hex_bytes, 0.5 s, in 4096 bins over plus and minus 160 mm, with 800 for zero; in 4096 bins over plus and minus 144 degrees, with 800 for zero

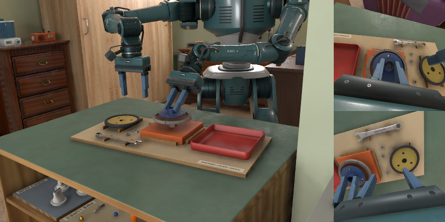R -116 261 1057, 1 100 0, -86 1 50, 73. L 5 295 994, -46 71 -54, -76 0 65, 27. Base. Camera 396, -1 30 96, 100 4 0

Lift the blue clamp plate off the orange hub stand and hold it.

80080080080080080056E7E97336027EE801815FF0800800800
